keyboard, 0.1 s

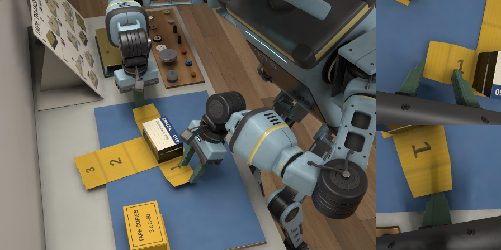R -138 1008 1089, 1 100 -3, -91 0 -40, 0. L 5 1001 838, -40 91 -14, -41 -4 91, 47. Base. Camera 1046, 0 71 71, 100 0 0

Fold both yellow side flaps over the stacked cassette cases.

R> a1 f5 w3 i1 L> d1 f5 s3 x1
